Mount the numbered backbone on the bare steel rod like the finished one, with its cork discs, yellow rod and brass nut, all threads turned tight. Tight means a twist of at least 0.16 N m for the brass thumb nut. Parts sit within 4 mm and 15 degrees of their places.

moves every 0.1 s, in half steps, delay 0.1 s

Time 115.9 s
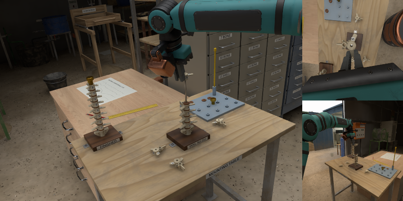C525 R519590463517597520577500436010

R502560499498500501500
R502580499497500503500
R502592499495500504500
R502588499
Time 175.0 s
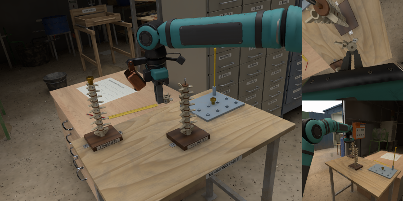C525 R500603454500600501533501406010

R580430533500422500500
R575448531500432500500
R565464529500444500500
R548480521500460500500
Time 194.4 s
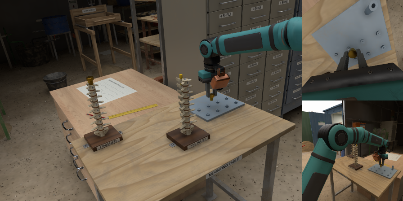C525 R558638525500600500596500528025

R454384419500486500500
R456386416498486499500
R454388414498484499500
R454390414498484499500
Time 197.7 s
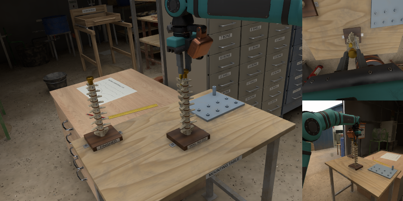C525 R523585467500600500579500561025

R503500500500508500500
R503500500500544500500
R503500500500588500500
R503500499500620500500
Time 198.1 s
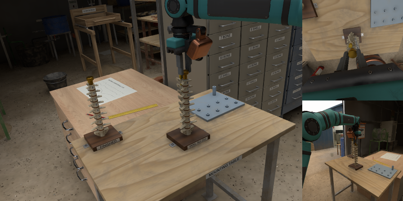C525 R523586467500600500583500555025

R503500499500634500500
R502500499500636500500
R502500498500638502500
R502500498500638502500
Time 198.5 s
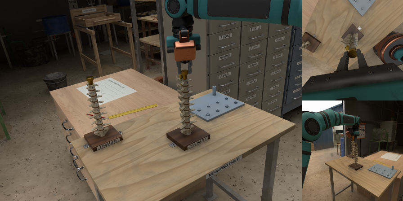C525 R523586467500600500599500485025

R502500499500638500500
R502500499500638500500
R501500499500636500500
R501500498500636500500
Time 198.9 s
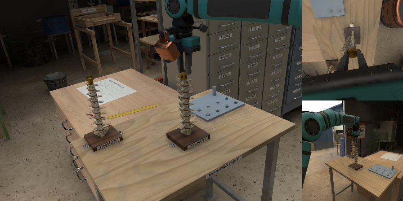C525 R523586467500600500556500417025

R501500498500636500500
R502500498500638500500
R502500500500638500500
R502500500500638500500
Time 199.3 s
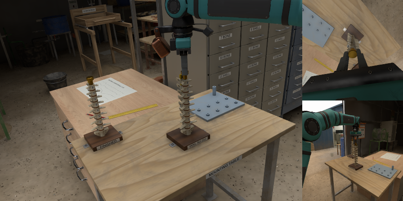C525 R523586467500600500479500402025

R502500499500638500500
R502500499500638500500
R501500499500636500500
R500500500500636500500
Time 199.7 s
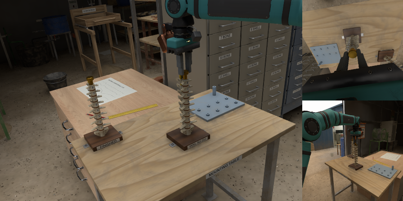C525 R523586467500600500414500449025

R502498501500636500500
R502498500500638500500
R502500500500638500500
R502498499500638500500
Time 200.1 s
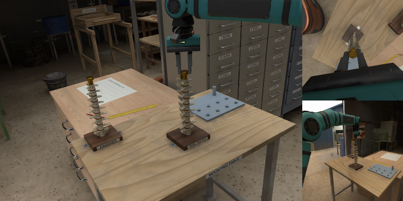C525 R523586467500600500404500527025

R502498499500636500500
R503498500500636500500
R503498500500636500500
R503498499500636500500
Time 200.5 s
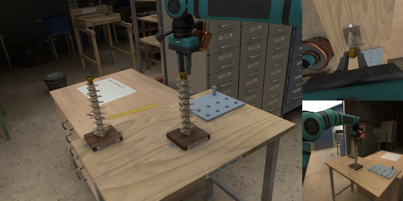C525 R523586467500600500454500589025

R502498499500636500500
R502498500498616500500
R502498500500574500500
hold
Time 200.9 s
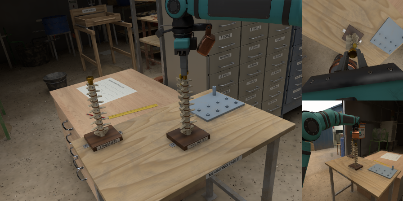C525 R523586467500600500537500593025

hold
hold
hold
R502500499500500500510
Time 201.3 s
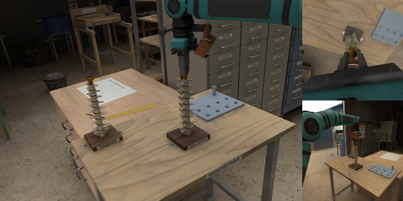C525 R523586467500600500544500590025

R502500499500500500508
hold
R504496498
R504496498500494500500
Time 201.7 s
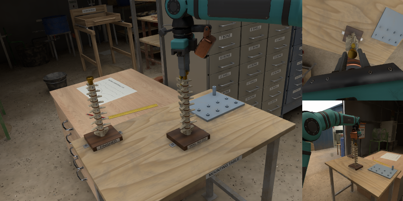C525 R523586467500600500544500590033

R502496499500458500500
R502496499500416500500
R502496499500382500500
R501496498500368500500
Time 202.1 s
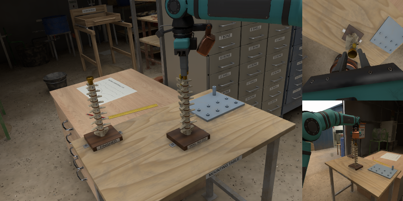C525 R523586467500600500516500599033

R502496498500364500500
R500498498500364500500
R503498499502364501500
R501498498502364501500
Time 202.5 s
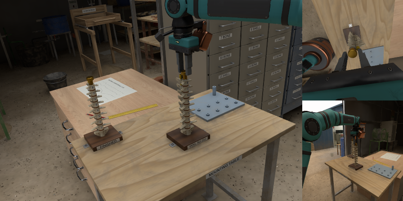C525 R523586467500600500440500580033

R501496499501364501500
R502496499500364500500
R502498499500364500500
R502498500500364500500
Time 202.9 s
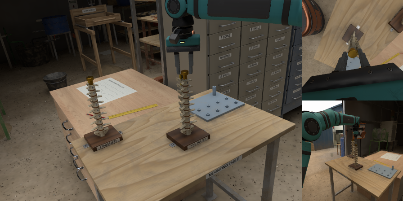C525 R523586467500600500400500500033

R502498498500364500500
R502498498500364500500
R503498499500366500500
R501496498499366502500
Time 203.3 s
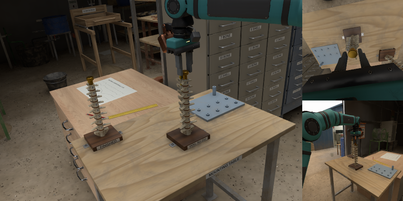C525 R523586467501600500431500428033

R501496499499364501500
R502496499501364502500
R502498499501364502500
R502498500500364500500
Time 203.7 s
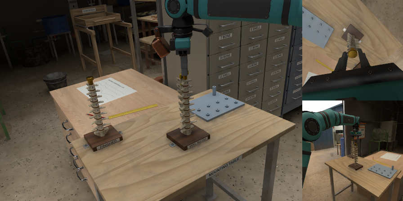C525 R523586467500600500495500400033

R502498498500364500500
R502498499500364500500
R501496498500364500500
R501496498500364500500
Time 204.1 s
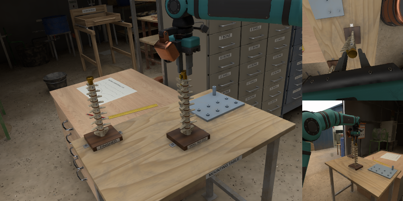C525 R523586467500600500576500435033

R502498499500364500500
R502498499500364500500
R502498499500364500500
R502496500500364500500
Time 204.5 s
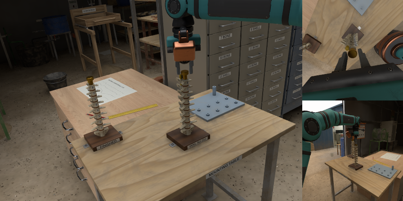C525 R523586467500600500599500511033

R502498498500382500500
R503498499500422500500
R501498498500464500467
hold
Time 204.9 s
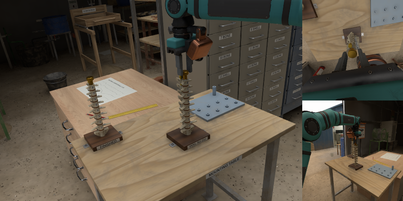C525 R523586467500600500580500560033

hold
hold
R503496500500518500500
R503496500500558500500
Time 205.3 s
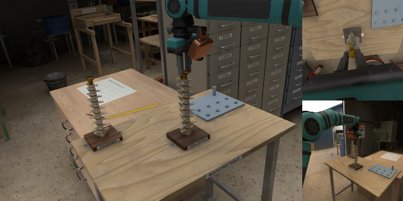C525 R523586467500600499579500561025

R503496500500600500500
R503496499500624500500
R503496499500634500500
R502496498500636500500
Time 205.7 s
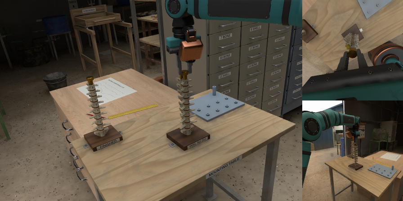C525 R523586467500600500600500508025

R502496500500636500500
R502496500500636500500
R502496499500636500500
R502496499500636500500
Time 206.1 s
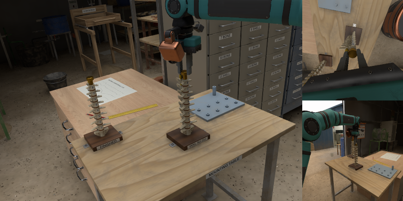C525 R523586467500600500574500433025

R503496500500636500500
R503496499500636500500
R503496499500636500500
R502496498498636500500
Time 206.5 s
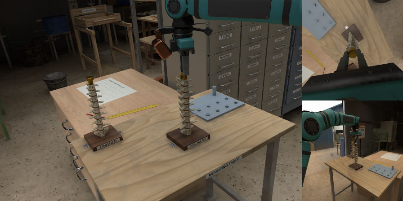C525 R523586467500600500492500400025

R502496500498636500500
R502496499498636501500
R502498499500636500500
R502496499500636500500
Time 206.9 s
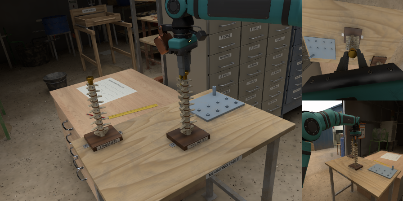C525 R523586467500600500429500430025

R503496500500636500500
R503498499500636500500
R502498499500636500500
R502498500500636500500
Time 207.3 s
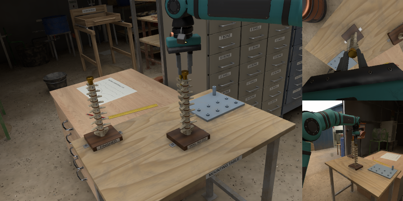C525 R523586467500600500400500504025

R502498500500636500500
R502496499500636500500
R502496499500636500500
R501496499500636500500
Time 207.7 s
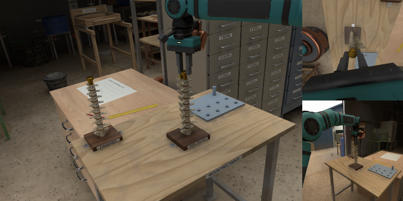C525 R523586467500600500434500575025

R503496500500636500500
R503498499500636500500
R502498498500634500500
R502498500500604500500
